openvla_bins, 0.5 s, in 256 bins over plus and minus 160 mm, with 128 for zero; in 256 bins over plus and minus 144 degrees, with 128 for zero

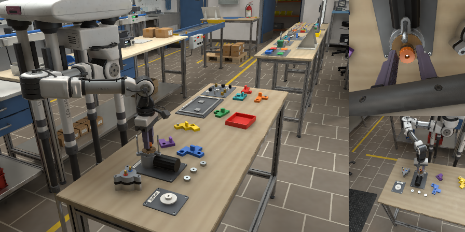R -97 102 1134, 4 92 38, -31 37 -87, 31. Base. Camera 628, -4 -92 -39

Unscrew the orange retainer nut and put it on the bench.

128 128 128 130 181 150 71 128 128 128
